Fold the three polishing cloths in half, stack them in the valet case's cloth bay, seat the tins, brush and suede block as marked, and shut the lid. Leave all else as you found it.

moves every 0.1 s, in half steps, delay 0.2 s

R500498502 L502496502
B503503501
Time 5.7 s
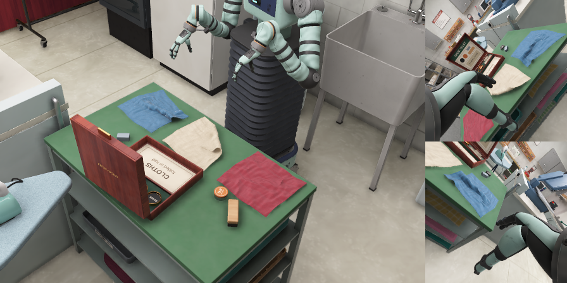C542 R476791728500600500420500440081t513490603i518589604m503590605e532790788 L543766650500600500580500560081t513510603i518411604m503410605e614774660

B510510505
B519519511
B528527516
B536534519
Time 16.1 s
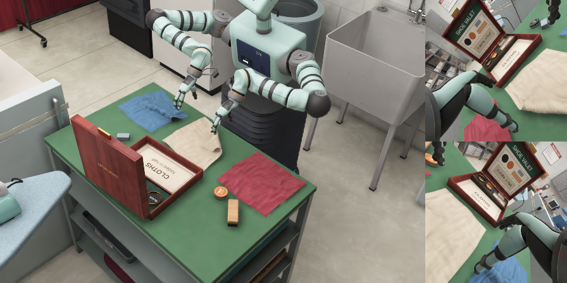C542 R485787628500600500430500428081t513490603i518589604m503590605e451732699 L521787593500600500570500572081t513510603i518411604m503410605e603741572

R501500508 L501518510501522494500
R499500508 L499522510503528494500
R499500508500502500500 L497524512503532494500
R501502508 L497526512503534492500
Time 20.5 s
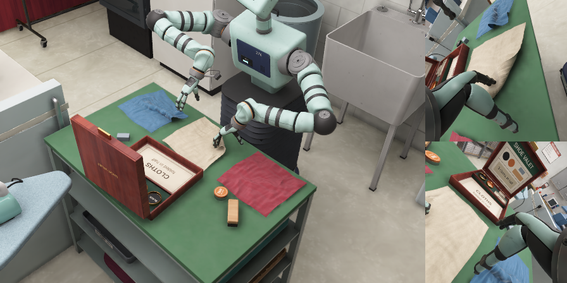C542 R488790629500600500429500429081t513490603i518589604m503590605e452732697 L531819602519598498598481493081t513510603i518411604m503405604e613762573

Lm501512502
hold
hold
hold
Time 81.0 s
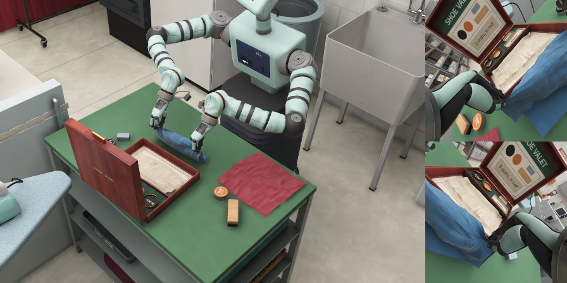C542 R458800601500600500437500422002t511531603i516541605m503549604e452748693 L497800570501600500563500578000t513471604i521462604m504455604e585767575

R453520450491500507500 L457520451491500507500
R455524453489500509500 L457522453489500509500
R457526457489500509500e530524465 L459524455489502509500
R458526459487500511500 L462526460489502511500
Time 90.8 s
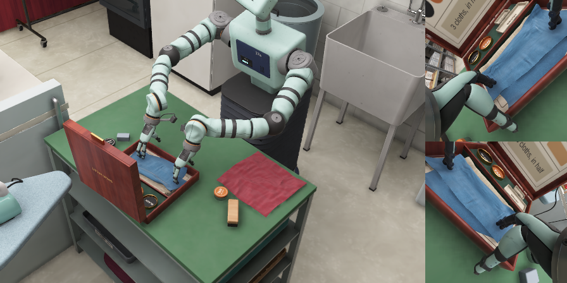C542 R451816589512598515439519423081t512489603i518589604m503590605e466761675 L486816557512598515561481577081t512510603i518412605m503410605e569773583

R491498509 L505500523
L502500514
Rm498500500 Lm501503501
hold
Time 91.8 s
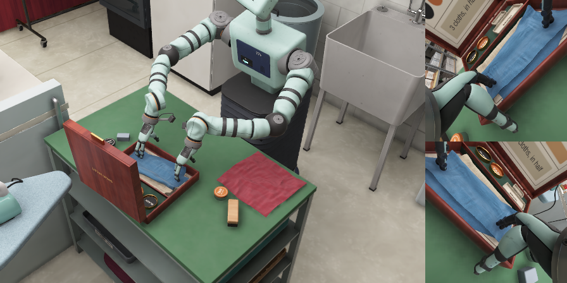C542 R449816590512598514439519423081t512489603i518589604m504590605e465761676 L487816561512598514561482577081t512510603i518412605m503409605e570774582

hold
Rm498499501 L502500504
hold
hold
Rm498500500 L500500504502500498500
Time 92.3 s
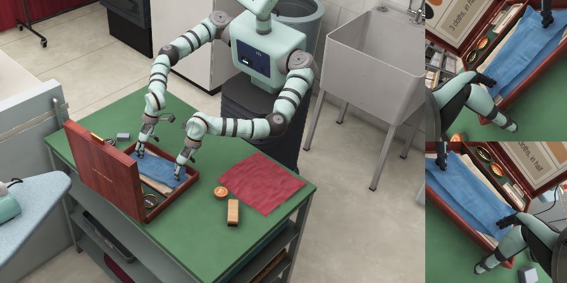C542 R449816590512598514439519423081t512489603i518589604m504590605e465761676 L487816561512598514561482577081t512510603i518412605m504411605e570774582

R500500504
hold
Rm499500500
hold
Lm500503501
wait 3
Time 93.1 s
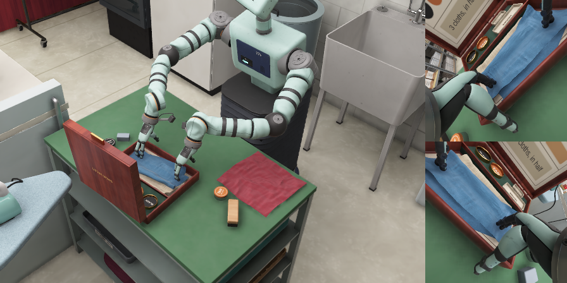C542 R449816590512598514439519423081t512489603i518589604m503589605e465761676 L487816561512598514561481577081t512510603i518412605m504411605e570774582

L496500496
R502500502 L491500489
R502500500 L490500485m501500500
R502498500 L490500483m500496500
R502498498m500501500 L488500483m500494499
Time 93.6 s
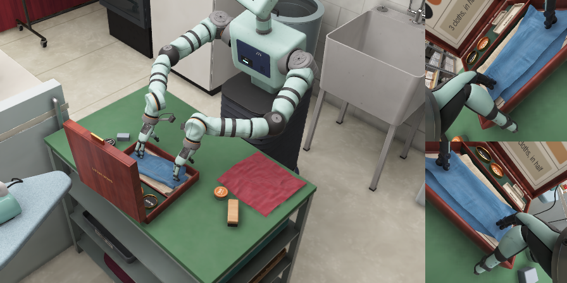C542 R449816590512598514439519423081t512489603i518589604m503589605e465761676 L485816560512598515561481577081t512510603i518412605m504417606e569773583

R502500498 L488498483m500492499
R504500498 L488500483m500491499
R504496498m501502500 L490498485m499492499
R504488498m502502500 L493488487t501495502
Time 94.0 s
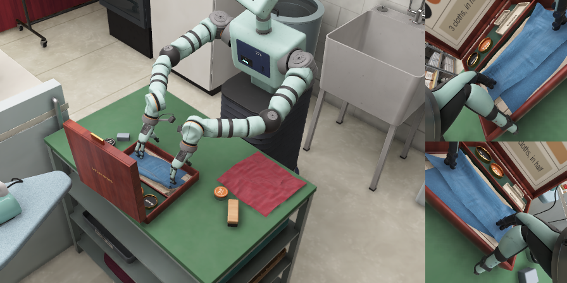C542 R449816589512598515439519423081t512489603i518589604m502588605e466761675 L482816556512598515561481577081t512514602i518412605m504414606e565772585

R502476498 L497478492t501493503m499495499
R500462498m501500500 L503466494t501491503m500499500
R499450494m500499500 L511458495m500503501
R497440488 L521454492t500499500m500503500
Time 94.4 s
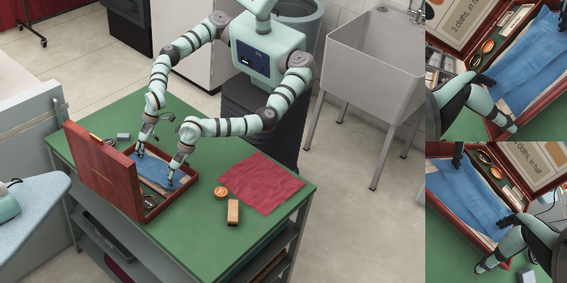C542 R450813588512598515439519423081t512489603i518589604m504591605e467760674 L481814553513598515561480577081t513511603i518412605m503407605e562770586

R496438483 L525456489t499502499
R494448483 L522466486m500501500
R495462487 L515476492
R498478496 L508484497t500501500
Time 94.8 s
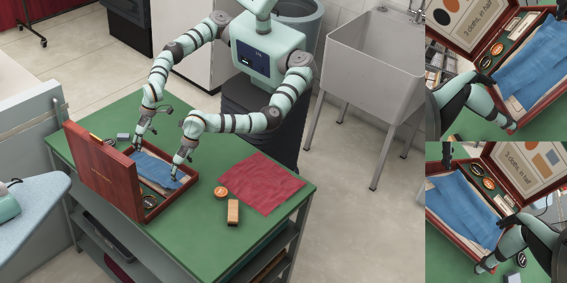C542 R448800583512598515439519423081t512489603i518589604m504590605e473753668 L485804550512598515561481577081t513510603i518412605m503410605e566766582

R502490504
L502496504
hold
hold
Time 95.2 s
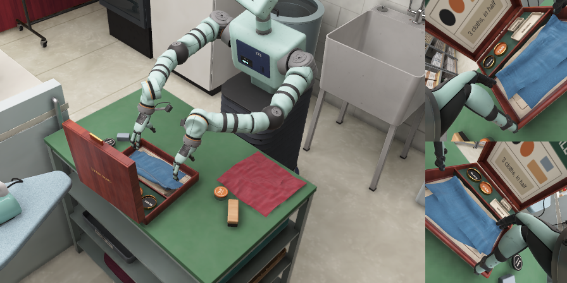C542 R447797582512598515439519423081t512489603i518589604m504590605e476751666 L486802549512598515561481577081t513511603i518412605m503410605e566765582

hold
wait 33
L503500508503498506500
L505504513509498511500
L508508517514496516500
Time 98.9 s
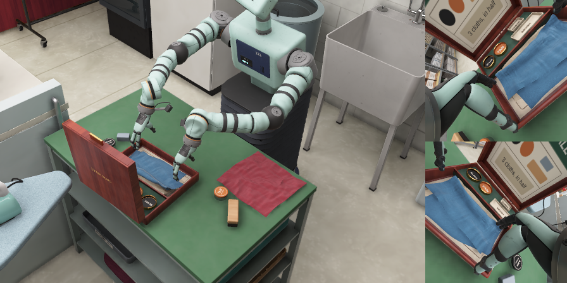C542 R447798582512598515439519423081t512489603i518589604m504590605e475751666 L486803549512598515561481577081t513511603i518412605m503410605e567766581

L510510521518494522500
L510516519514496520500
L506522515511496513500e521520496
L503530510507498507500e508516503
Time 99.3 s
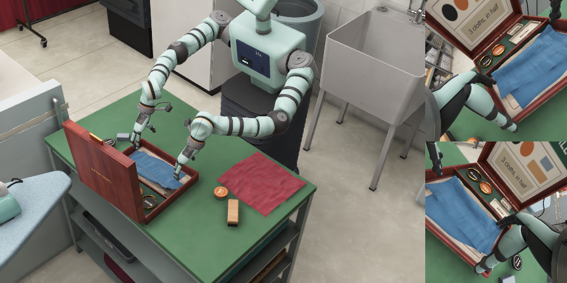C542 R447798582512598515439519423081t512489603i518589604m504590605e475751666 L487805553498597526561481577081t513511603i518412605m503410605e575771579

L503536506
L502532504
L502524502
L501514506
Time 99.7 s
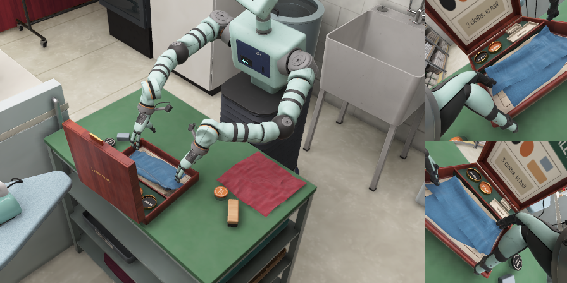C542 R447797582512598515439519423081t512489603i518589604m504590605e476751666 L487812554493595530561480577081t513511603i518412605m503410605e577774580

L505512511
L508506517
L511504523
L511504527m500505501
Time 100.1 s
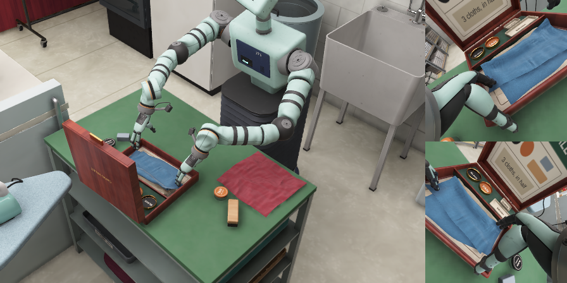C542 R447797582512598515439519423081t512489603i518589604m504590605e476751666 L488816555493595529561481577081t513511603i518412605m503407604e579777580

L513504528m500507502
L513504530m500509502
L511504529m500511503
L509504527m500512503
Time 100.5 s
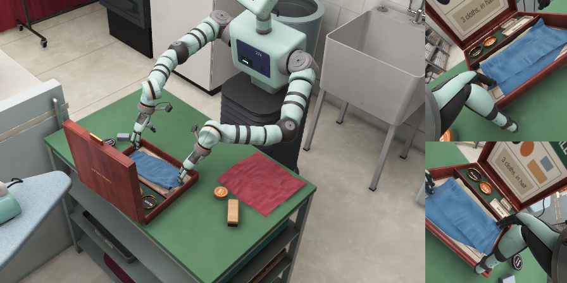C542 R447798582512598515439519423081t512489603i518589604m504590605e476751666 L490817560492595529561482577081t513511603i518412605m503404603e581778579

L505502527m500512503
L501502526m500513503
L497500526
L494494521m501511502
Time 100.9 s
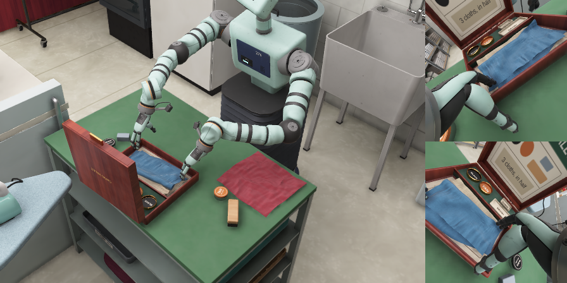C542 R448798582512598515439519423081t512489603i518589604m504590605e476751666 L492817564492596528561482577081t513511603i518412605m503408604e584779579

L492486515
L495472506
L497460494500500498500m500495499
L497456475493502491500m500492499
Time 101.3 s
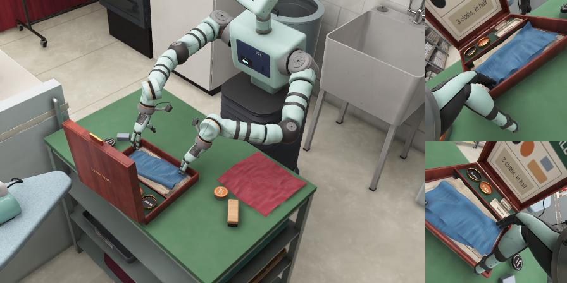C542 R447798582512598515439519423081t512489603i518589604m504590605e476751666 L490816568493595529561481577081t513510603i518412605m504418606e582779579

L495456459488504485500
L490456449486506482500
L490458447484506480500
L493466457486504484500
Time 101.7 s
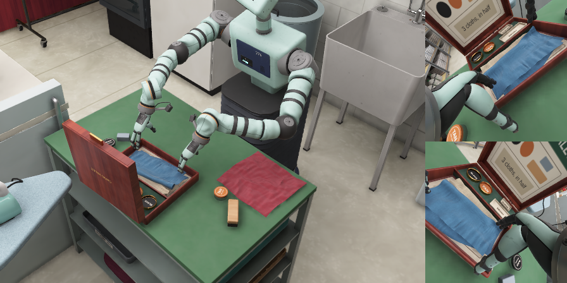C542 R447797582512598515439519423081t512489603i518589604m504590605e476751666 L489806561501597524561480577081t513510603i518412605m504412606e575770579

L497474470489502491500
L500484486494500495500
R503496506 L500492496
L502498502498500500500
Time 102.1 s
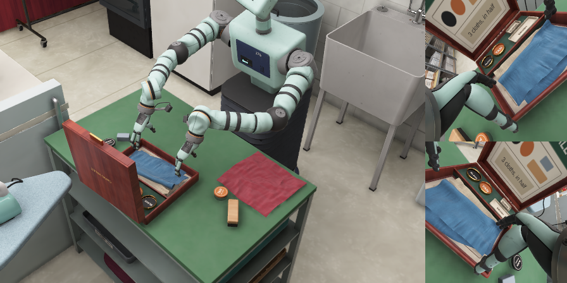C542 R447798582512598515439519423081t512489603i518589604m504590605e476751666 L488801552511598516561480576081t513510603i518412605m504411606e570764580

hold
hold
hold
hold
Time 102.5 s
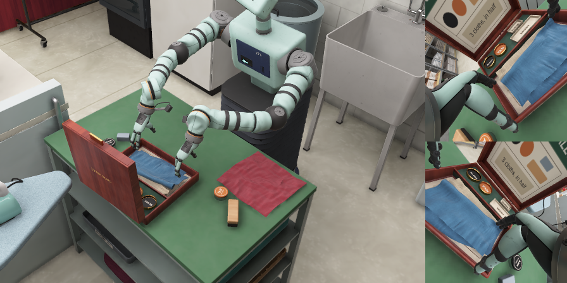C542 R447798582512598515439519423081t512489603i518589604m504590605e476751666 L488800551512598515561481577081t513510603i518412605m504411606e569764580

hold
L502496502
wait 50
L502498502502506502500
L504500498505512507500
L507504495509518511500
L507506495511524513500
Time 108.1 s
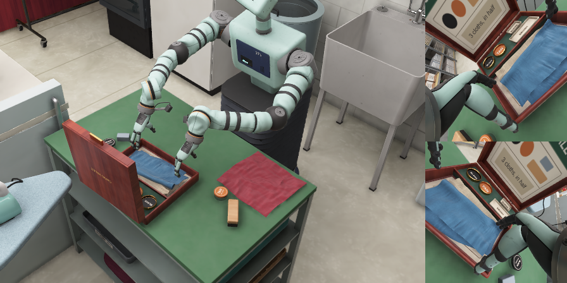C542 R447798582512598515439519423081t512489603i518589604m504590605e476751666 L488801550511598516565481574081t513510603i518412605m504411606e570765580

L505508494513528513500
L505510492513530513500
L507510493512530515500
L507508493512530515500
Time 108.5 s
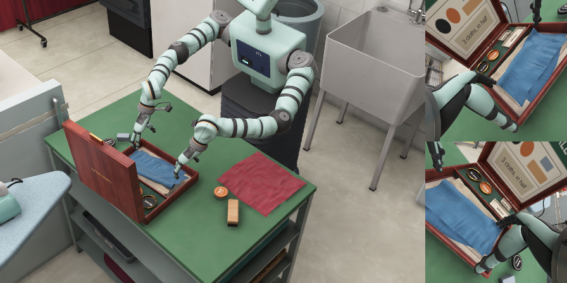C542 R447798582512598515439519423081t512489603i518589604m504590605e476751666 L489803549506597523579482559081t513510603i518412605m504411606e573767579

L507510493512530515500
L507510495512528515500
L504508496510526515500
L502510496509524513500
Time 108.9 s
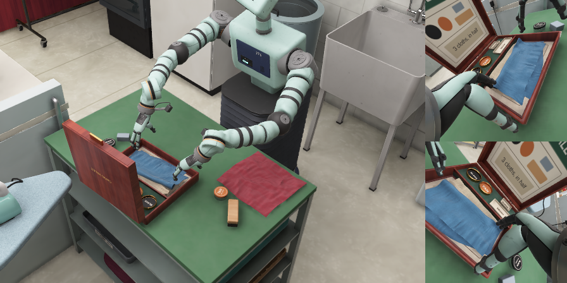C542 R447798582512598515439519423081t512489603i518589604m504590605e476751666 L490806547500595532592487538081t513510603i518412605m504411606e573770580

L504522498505514507500
L506532503502506502500
L504530504
L504524504
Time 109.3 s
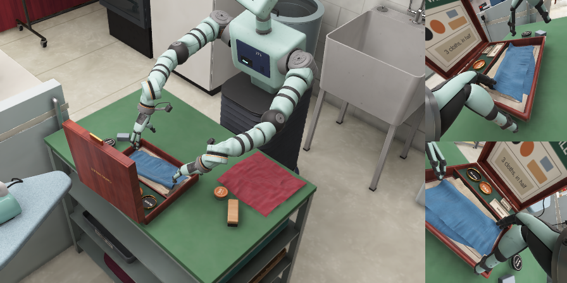C542 R447798582512598515439519423081t512489603i518589604m504590605e476751666 L490811545498593538597493523081t513510603i518412605m504411606e568770583

L503520506
L503516508
L507510511
L510504515
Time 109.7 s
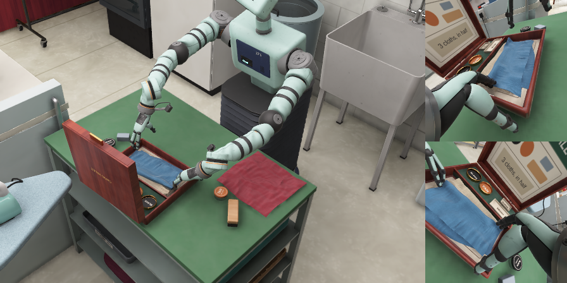C542 R447798582512598515439519423081t512489603i518589604m504590605e476751666 L490817545498593538597493523081t513510603i518412605m504411606e566771584

L514500520
L517500524
L517500524m500503500
L516498522m499503501
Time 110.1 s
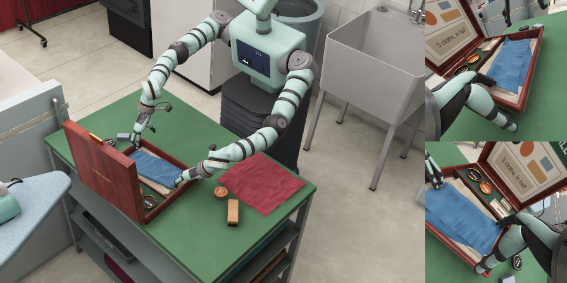C542 R447798582512598515439519423081t512489603i518589604m504590605e476751666 L492818548497593537597494523081t513510603i518412605m504408605e573777582

L514496522m499504501
L513494524
L513490526m500504501
L509486529
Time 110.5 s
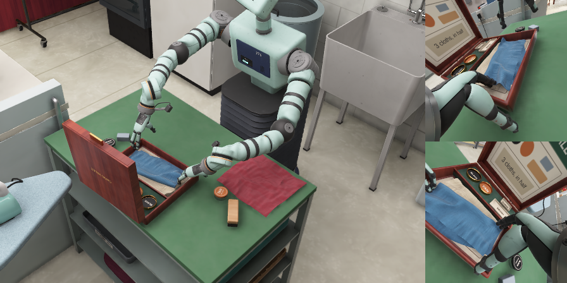C542 R447798582512598515439519423081t512489603i518589604m504590605e476751666 L495818552497593537597493523081t513511603i518412605m503409605e578780581

L507490527m500501500
L505498527m500499500
L504506519
L503508510
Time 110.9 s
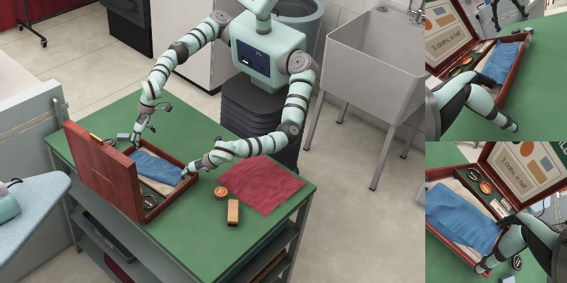C542 R447798582512598515439519423081t512489603i518589604m504590605e476751666 L496817558498593537597493523081t513511603i518412605m503412606e584783580

L500506514
L500502518m501499500
L498500520
L498494518
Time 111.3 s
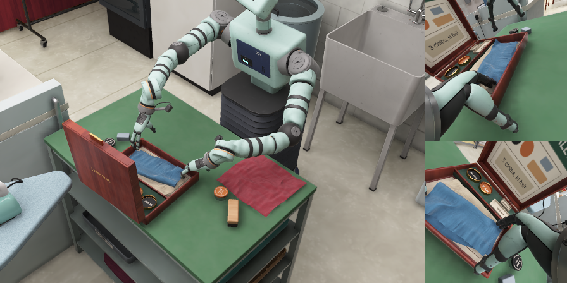C542 R448797582512598515439519423081t512489603i518589604m504590605e476751666 L497818560497593537597494524081t513511603i518412605m502410605e585784581

L499478512m501501500
L498462504
L496460500498498498500
L496468498496492498500
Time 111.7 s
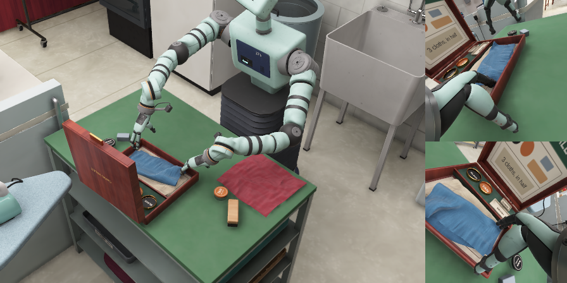C542 R447798582512598515439519423081t512489603i518589604m504590605e476751666 L496814562498593537597493523081t513511603i518412605m504410605e586783580

L494472495492484495500
L492478495489476493500
L491480495485472490500
L489478493483472490500
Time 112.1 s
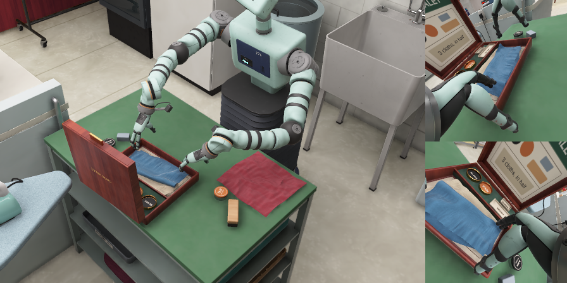C542 R447798582512598515439519423081t512489603i518589604m504590605e476751666 L495809560498594533594491532081t513511603i518412605m504410605e586780579

L489478491483470490500
L487478492483470490500e478472498
L487480492485470490500
L489480491485470490500
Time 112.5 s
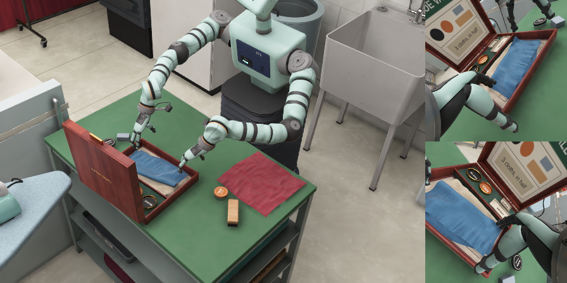C542 R447798582512598515439519423081t512489603i518589604m504590605e476751666 L492805557499598519582489556081t513511603i518412605m504410605e583774577

L489480493485472490500
L491480495485474492500
L492484497489482495500
L494488497492488495500
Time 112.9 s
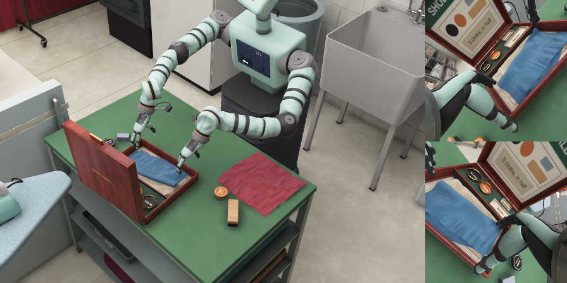C542 R447798582512598515439519423081t512489603i518589604m504590605e476751666 L489801555503600509567492574081t513511603i518412605m504410605e577769578

hold
L500496502498498500500
hold
L502496504
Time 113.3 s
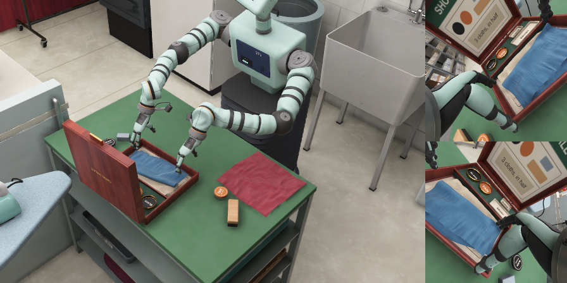C542 R447798582512598515439519423081t512489603i518589604m504590605e476751666 L489800554505600506562493578081t513511603i518412605m504410605e575768579

hold
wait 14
R521494508500500502500 L518494504
R541490513498502502500 L536490504500502500500
R560486517496504504500e465494526 L556486506500504502500
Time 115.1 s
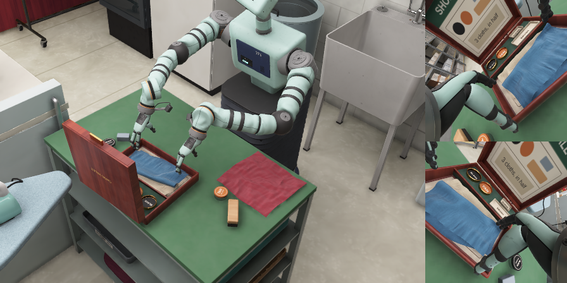C542 R448798582512598515439519423081t512489603i518589604m504590605e474751667 L489800554505600505562493578081t513511603i518412605m504410605e576768578

R576486519496504504500e473488521 L570484508498504502500
R589486518496504504500e485488512 L580482507498504500500
R595486519496506504500 L586482508500506500500
R595484517496506502500 L586480506500506500500
